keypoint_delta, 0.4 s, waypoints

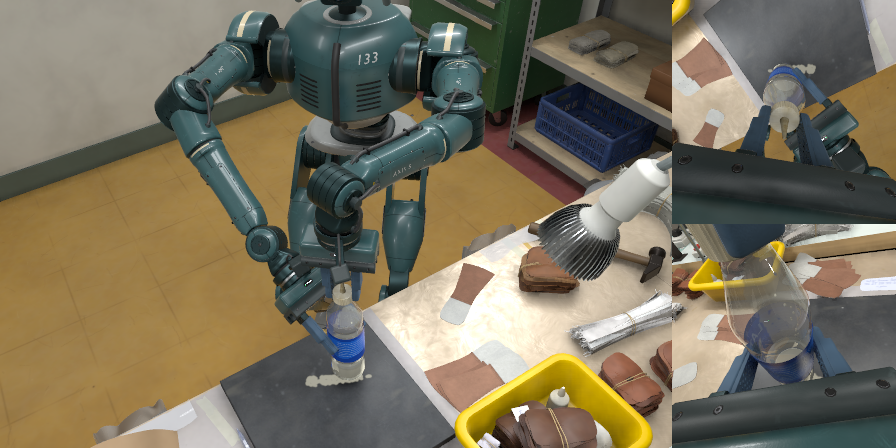R -25 848 631, 63 49 -60, -69 1 -72, 59. L -24 733 632, 1 100 1, -98 1 20, 31. Camera 1733, -3 68 73, 100 5 0

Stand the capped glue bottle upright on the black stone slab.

R499500501495500498510501510 L500500502471500505529500495
